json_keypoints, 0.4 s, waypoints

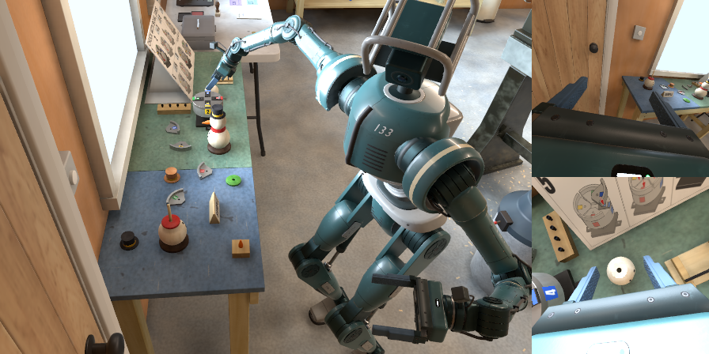R 256 -841 65, 49 -32 -81, -55 -83 0, 78. L 333 393 275, 83 -56 -7, -56 -83 -5, 110. Base. Camera 760 745 1057, -32 -66 -67, -91 41 3
{"right": {"points": [197.6, -803.0, 163.2, 283.1, -800.3, 65.7, 228.7, -882.0, 65.2]}, "left": {"points": [233.4, 460.2, 283.6, 296.1, 339.5, 272.1, 369.1, 446.9, 278.3]}, "base": [0.0, 0.0, 0.000]}

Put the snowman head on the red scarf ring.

{"right": {"points": [203.5, -802.0, 126.9, 288.6, -799.5, 29.2, 233.7, -880.9, 28.6]}, "left": {"points": [233.6, 459.9, 283.8, 296.3, 339.2, 272.3, 369.3, 446.6, 278.4]}, "base": [-0.1, 0.1, 0.000]}
